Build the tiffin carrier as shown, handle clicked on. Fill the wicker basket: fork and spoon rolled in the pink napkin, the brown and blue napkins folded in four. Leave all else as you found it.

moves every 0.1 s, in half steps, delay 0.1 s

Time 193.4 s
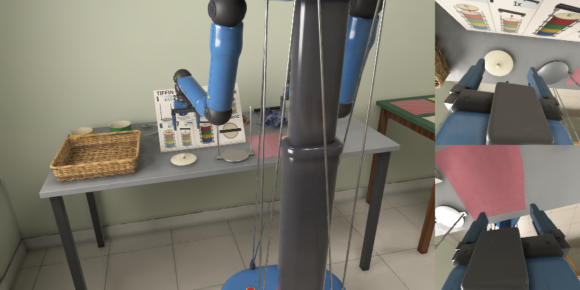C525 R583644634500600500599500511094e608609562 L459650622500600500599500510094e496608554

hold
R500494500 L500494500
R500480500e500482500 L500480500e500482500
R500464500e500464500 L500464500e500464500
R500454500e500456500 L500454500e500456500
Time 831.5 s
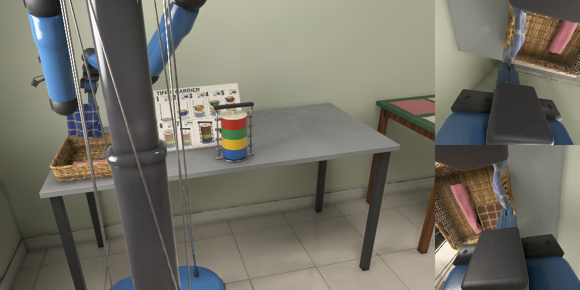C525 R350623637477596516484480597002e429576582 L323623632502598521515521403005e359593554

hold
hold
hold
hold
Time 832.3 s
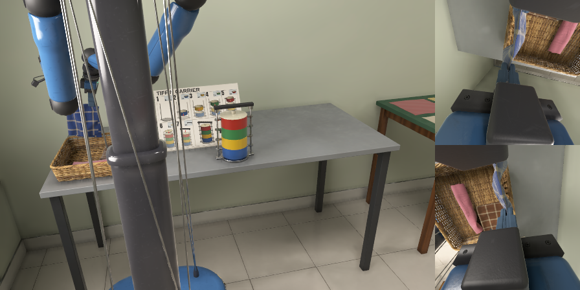C525 R350623637477596516484480597002e429576582 L323623632502598521515521403005e359593554

hold
hold
R499496518502500500500 L499496518502500500500
R498494540 L498494538
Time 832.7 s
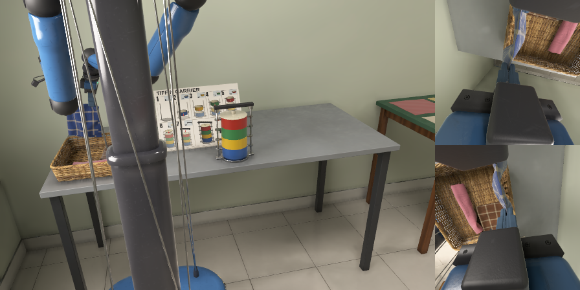C525 R350623637477596517484480597002e429576582 L323623633502598522515521403005e359593554

R492494558504500502500 L494494558502500500500
R490496570504500502500 L490494571504500502500
R487498577506500500500 L487498577506500502500
R487502575508500500500 L487504575508500500500
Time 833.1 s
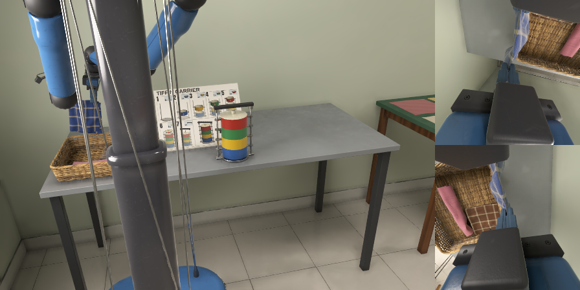C525 R348622650476595519484477596002e426570589 L321622646501597524515524404005e355590563

R490510566510500503500 L490510564510500501500
R493518552510500503500 L493518550510500503500
R496530530510500501500 L496528530510500503500
R497536512510500503500 L497536514510500501500
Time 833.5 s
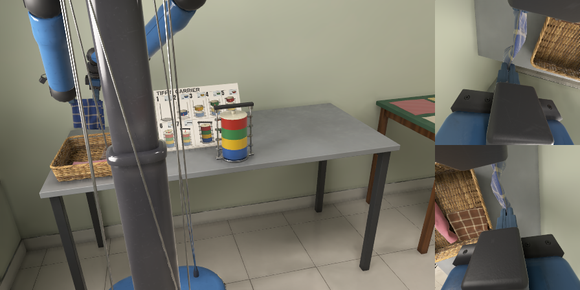C525 R346625664475594525485471594002e422559597 L319625659500595530515529406005e353585571

R500532504508500502500 L500534504508500500500
R500526500506500500500 L500526500506500502500
R500526496506500500500 L500526496506500502500
R503530488506500500500 L501528490508500500500
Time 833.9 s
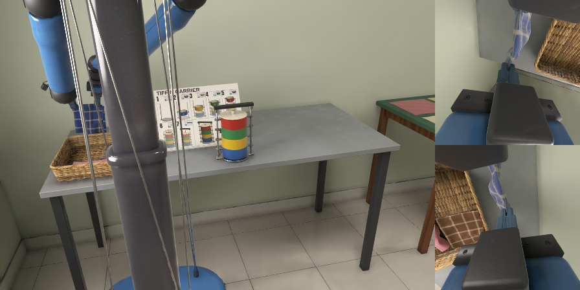C525 R346631665475592529485466593002e420557598 L319631661500594534515534407005e354586569

R505532476508500502500 L503530476508500500500
R504530464508500502500 L506530462508500500500
R509532452506500500500 L509532450506500500500
R509534446504500500500 L509534446504500502500
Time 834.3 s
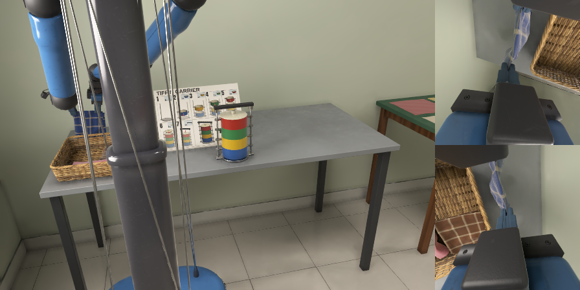C525 R347639659474590534485461591002e423565592 L320639655499592540514540409005e356590561

R510540442 L509540444
R510546442502500500500 L510546442
R510550442 L510552442
R510554442 L510554442
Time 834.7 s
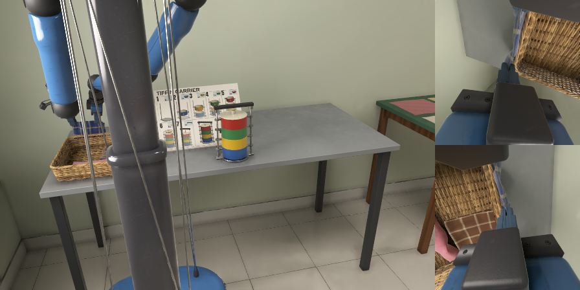C525 R349649646474589536485459590002e428574583 L322649642498591541514541410005e361595550

R510552442498500500500 L510554440498500500500
R510552440496500500500 L510552440496500500500
R510550440494500502500 L510548440496500498500
R510546442494500502500 L510546442496500498500
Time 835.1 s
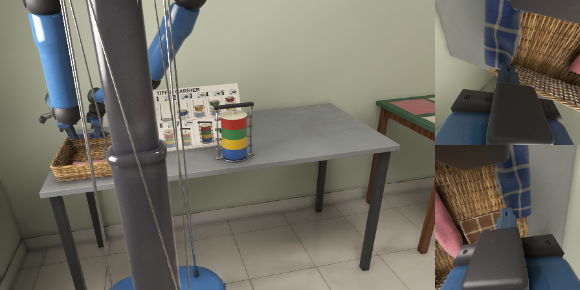C525 R351660633474590535485461591002e431579577 L324660629499592540514539409005e366597540

R510540442494498502500 L510542442494500500500
R509536444496498502500 L509536444
R509532444494498502500 L509530446494500500500
R509526448494498502500 L509526448492500500500
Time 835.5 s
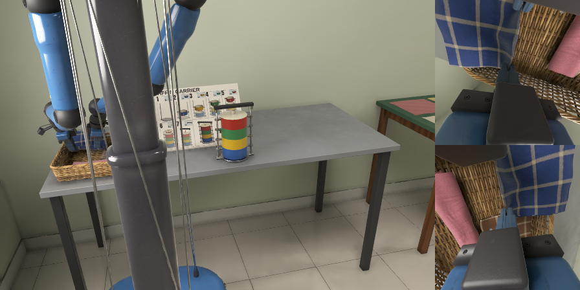C525 R353668623472591531485464592002e435583571 L325668618499593537514537408005e371597532

R507518454494498504500 L507518454494500500500
R508512460494500502500 L506512460496500500500
R506506472496500502500 L506508472496500500500
R503504480496500502500 L503504482
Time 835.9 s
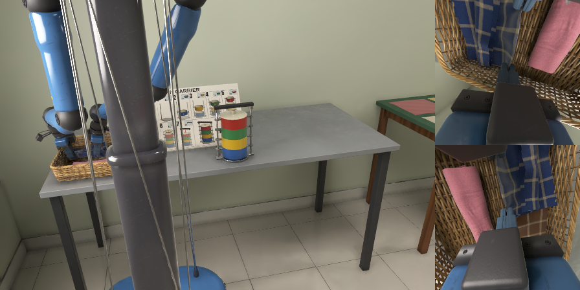C525 R355673612471592527485468593002e439586567 L327673608500594533515533407005e374597527

L501500490498500500500
hold
hold
hold
R500490502 L500492504
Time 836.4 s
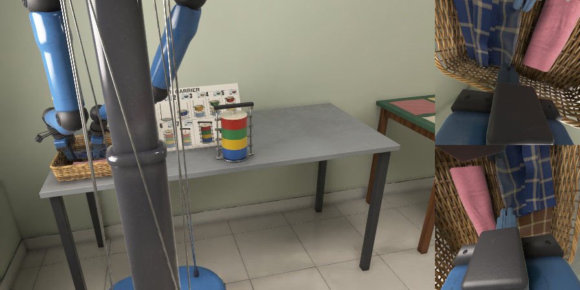C525 R355673610470592525485469594002e440587566 L328673606500595532515531406005e375597526

R500480506 L500480508
R499466514500500498500 L499466514498500500500
R497454522498500496500 L497454522496500498500
R494442532496502496500 L494442530496500498500
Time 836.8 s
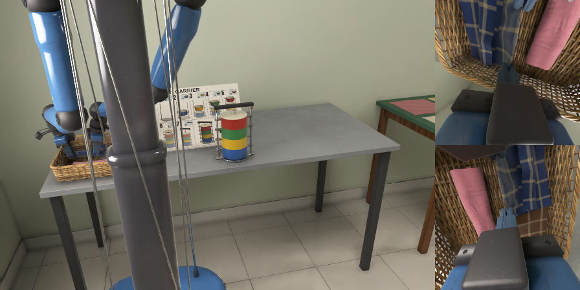C525 R355669611471592525485469594002e441588566 L327669607500595531515531406005e375597527

R492436538494502494500 L494434538496500500500
R494430540 L496430540496500500500
R494428540496500496500 L494428540496500500500
R494428538496502496500 L494426540494500498500
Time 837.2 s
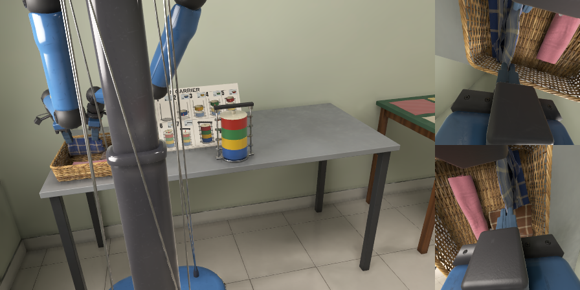C525 R354657618474594523485473595002e439586570 L326657614500596528515528405005e371597532

R492426538496502498500 L494426538
R494428538496500498500 L494428536496500500500
R494428536494500500500 L496430536494500500500
R494430536496500500500 L494432536
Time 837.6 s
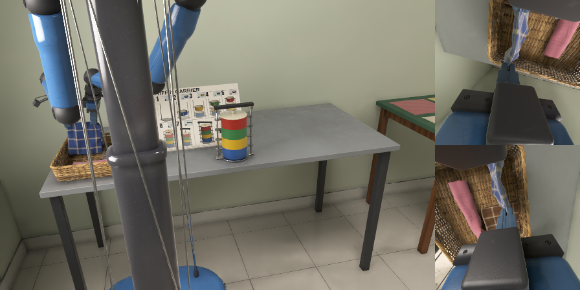C525 R352639627476595520484476596002e435582575 L325639623501597525515524404005e365596541

R494436536 L494436536
R494448536498500500500 L496446536
R496460534 L496460534
R496476530 L496476530
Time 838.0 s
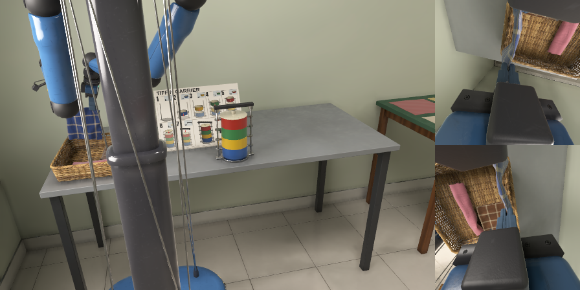C525 R351627634476595518484478596002e431577581 L324627630501597523515523404005e360594552

R497486524 L497486524
R497494512 L497494512
hold
L500498500500500500500
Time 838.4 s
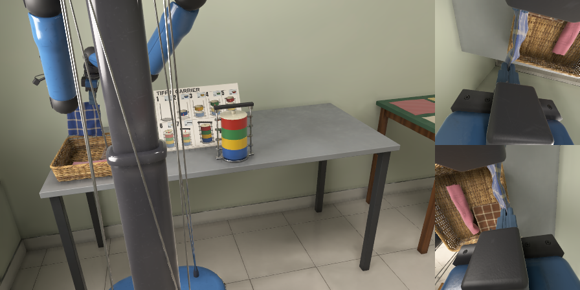C525 R350622641476596517484479596002e429574584 L323622636501597523515522404005e358592557

hold
hold
hold
hold
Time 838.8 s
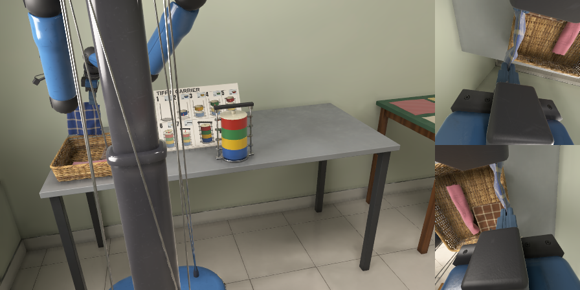C525 R350622640476596518485478596002e429574584 L323622636501597523515522404005e358592557

hold
hold
hold
hold
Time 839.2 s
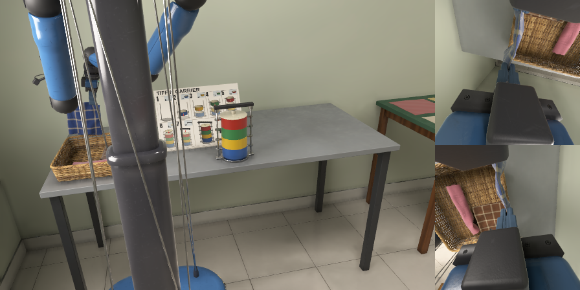C525 R350622641476596517485478596002e429574584 L323622636502597523515522404005e358592557

hold
hold
hold
hold
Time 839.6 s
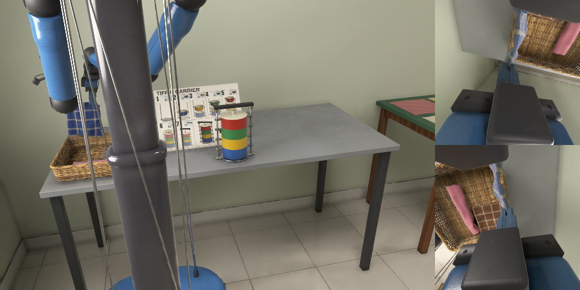C525 R350622640476596518485478596002e429574584 L323622636501597523515522404005e358592557

hold
hold
hold
hold
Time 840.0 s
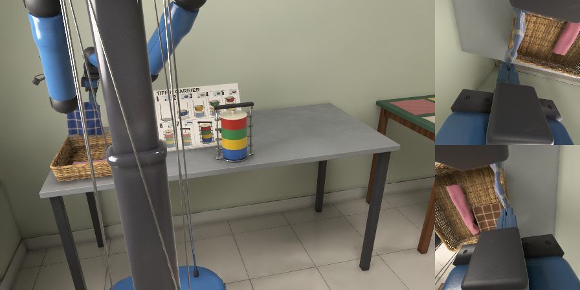C525 R350622640476596518485478596002e429574584 L323622636502597523515522404005e358592557

hold
hold
hold
hold
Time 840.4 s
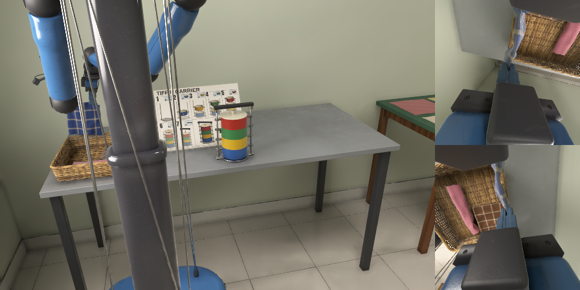C525 R350622640476596518485478596002e429574584 L323622636502597523515522404005e358592557

hold
hold
hold
hold
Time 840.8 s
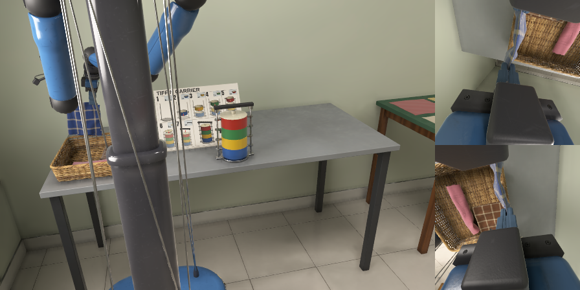C525 R350622640476596518485478596002e429574584 L323622636502597523515522404005e358592557

hold
hold
hold
hold
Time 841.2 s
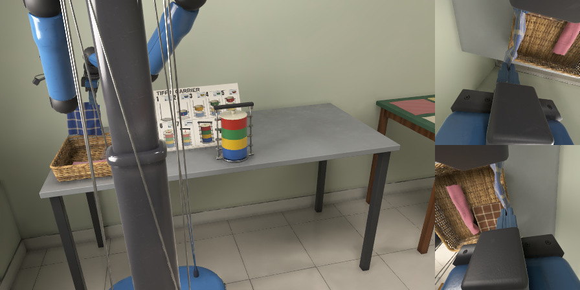C525 R350622640476596518485478596002e429574584 L323622636502597523515522404005e358592557

hold
R499498514502500500500 L499498514
R496496530 L496498530502500500500
R491498548502500500500 L493498548504500500500
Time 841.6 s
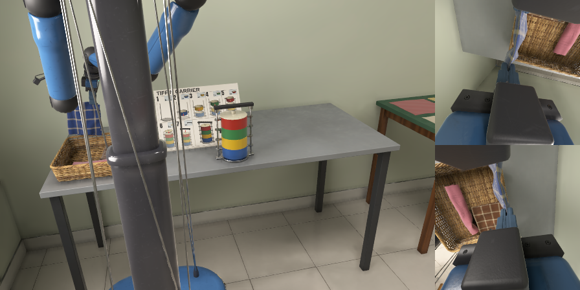C525 R350622642476595518484478596002e429574585 L323622638501597523515523404005e357592558

R488500561504500500500 L490500560504500500500
R490500568506500500500 L488502565504500500500
R490502568506500502500 L488504565506500500500
R490510558506500502500 L492510558508500502500
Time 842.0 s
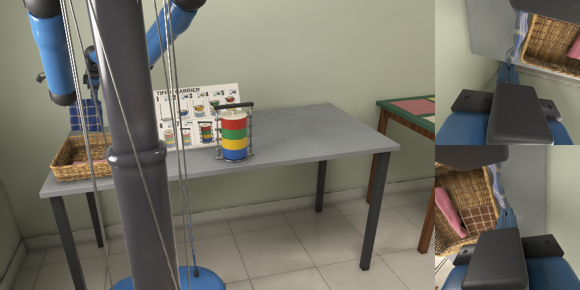C525 R348622656476595521484475596002e424566592 L320622651501597526515525404005e354588566

R493518546508500500500 L495518546508500502500
R498528528510500501500 L496528528510500503500
R499536512510500503500 L497536512510500501500
R500536502508500502500 L500534502508500500500
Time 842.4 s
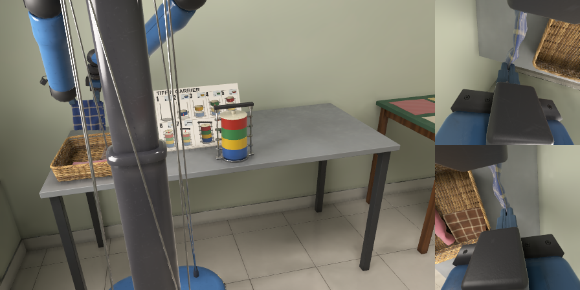C525 R346626664476594525485470594002e421557598 L319626660500595531515530406005e353585571

R500530498506500500500 L500528498506500502500
R501524490506500500500 L501526490506500502500
R503522480508500502500 L503522480508500500500
R506522464 L506520464506500500500
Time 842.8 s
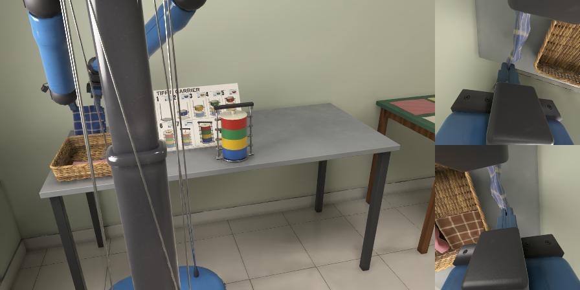C525 R346634663474592531485465592002e421558597 L319634659499593536514536408005e354587567

R509520450506500500500 L509520450506500500500
R510518442506500500500 L510518442506500500500
R512520439504500500500 L510520438504500502500
R510526438504500500500 L510526438
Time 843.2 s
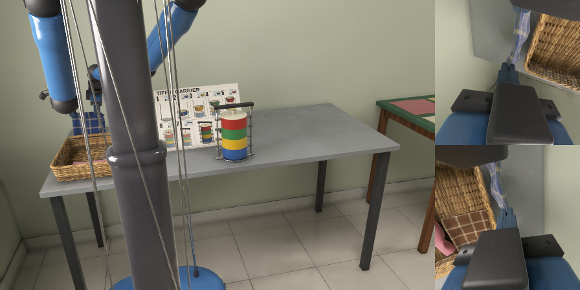C525 R348638653474590535485461591002e427571587 L321638648499592540514540409005e358592556

R509536444 L509536444502500500500
R507552452 L509552452
R507564458 L507564458
R506566460498500500500 L506566460498500500500
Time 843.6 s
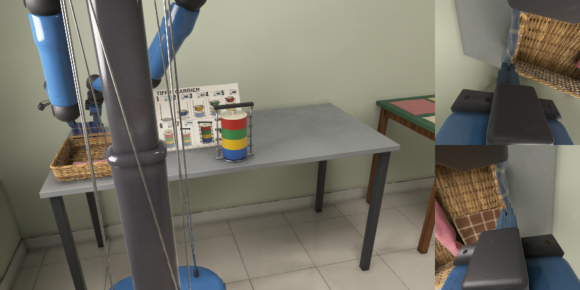C525 R350648641474590536485459590002e431579579 L323648637499591541514541410005e364596545

R506560462496500500500 L506562462496500500500
R507552458496500502500 L507552458496500500500
R509544452496498502500 L507544452496500500500
R509532448494498502500 L509532448496500500500
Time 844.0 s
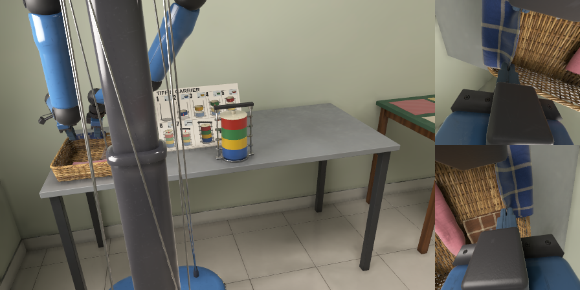C525 R351661632473590534486462591002e432580576 L324661628499592539514539409005e367597539

R509520446 L509522446494500500500
R509510444496500502500 L509510444
R510506442494498504500 L509504444496500500500
R509502448494498504500 L509502448494500498500
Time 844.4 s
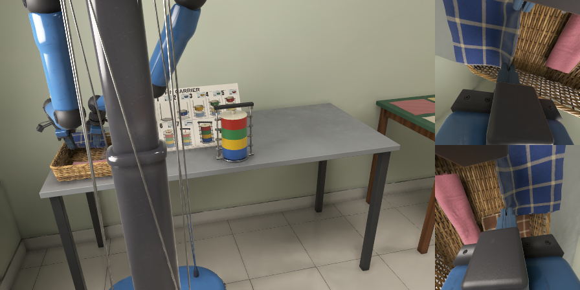C525 R353665620472591530485465592002e437585570 L326665616499593536514536408005e371597531

R507500456496500502500 L507500456
R506502470496500502500 L506502470496500500500
R503504484496498502500 L503504484
R500502494 L500504494498500500500
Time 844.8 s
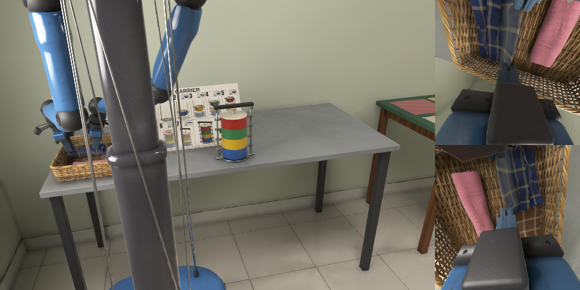C525 R355665612470592527485468593002e442588565 L327665608500594533515533407005e375597526

hold
hold
R500500500
hold
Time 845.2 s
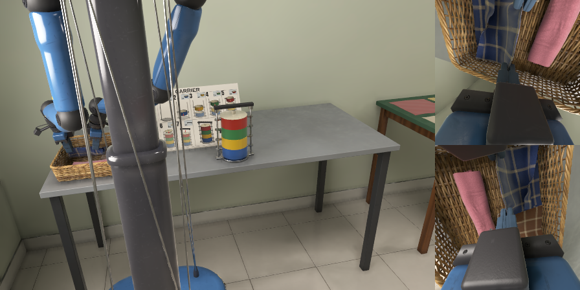C525 R355665611470592526485468594002e443589565 L327666607500595533515532406005e376597526

hold
hold
hold
hold
R500508498 L500506498
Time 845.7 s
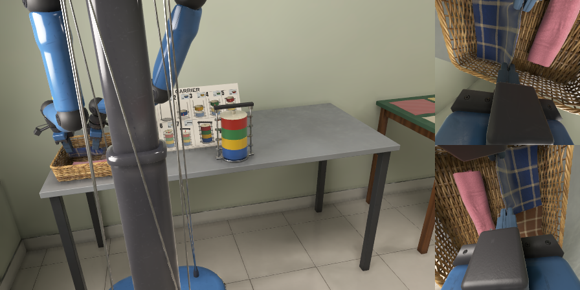C525 R355665611470592526485468594002e443589565 L327666607500595533515532406005e376597526

R500516494 L502514494
R502520492 L502522492
R502524492498500502500 L500524492498500500500
R502524492 L501524490
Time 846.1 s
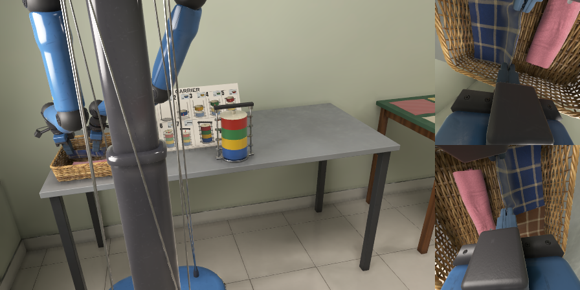C525 R355668610470592526485468594002e442588565 L328668606500595533515532406005e376597525

R502522492498500502500 L500522492498500500500
R500518492496500502500 L502520492
R500514494 L500514496498500500500
R500508498 L502508496
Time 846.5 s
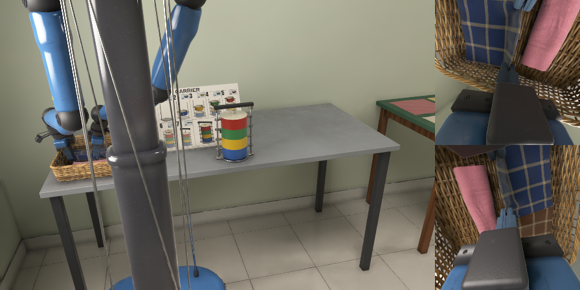C525 R355673609468592524485470594002e441588565 L328673605500595531515531406005e376597526

L500502500
R500500500
L500500500
hold
hold
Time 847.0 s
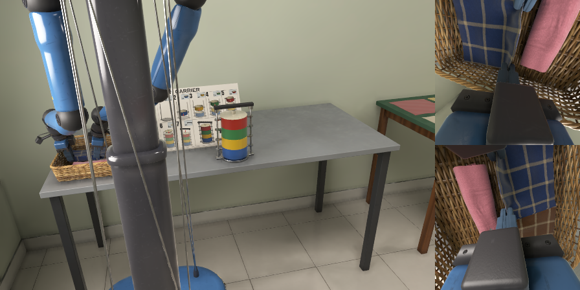C525 R355675608468592524485471594002e441588566 L328675604501595530515530406005e375597526

R500500504500498500510 L500498504500500500507
R500498508500498500520 L500498508500500500517
R499496510 L499496510
R497496510 L499496510
L498496506
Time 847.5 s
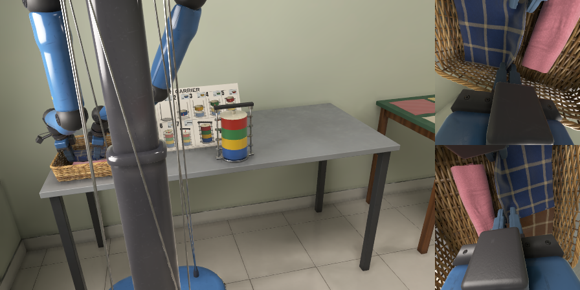C525 R355674610468592523484471594013e440587566 L328675605501595530515530406010e375597527

R500496500 L498496502
R502490496 L500490498
R502480494 L502480494
R503470490498500502500 L503470488498500500500
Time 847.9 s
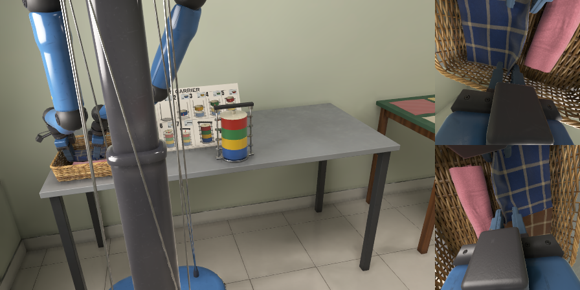C525 R355673610468592523484471594022e441587566 L327673606501595530515530406022e374597527

R501460486496500502500 L503460486494500500500
R503450484492500500500 L503448484492500500500
R501440484492500500500 L503440484492500498500
R503434482492500500500 L503436482492500498500
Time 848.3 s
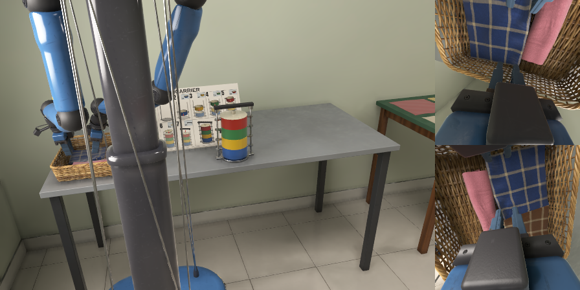C525 R355664608468592520485474595022e445590564 L328664604501596527515527405022e376597525

R503434482490500497500 L503434482490500497500
R501438484490500497500 L503436484490500499500
R501444486492500498500 L503444486492500500500
R503458490492500500500 L503458490492500498500
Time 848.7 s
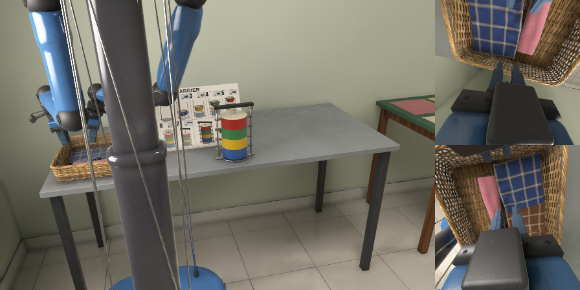C525 R356650604468594514484480597022e447591563 L329650600502598521515520403022e376597524

R500472494494500500500 L500474494494500498500
R500488498 L500488498
L500496500
R500500500
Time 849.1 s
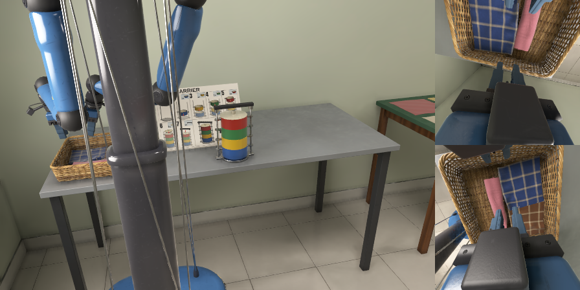C525 R356644602469594510484484597022e447591563 L329644598503599517515516403022e376597525

hold
R502498500500500500503 L500500500500500500503
R506498498 L498498498
R514496499500500500508 L498496496500500500508
R526490498 L498492492500500498500
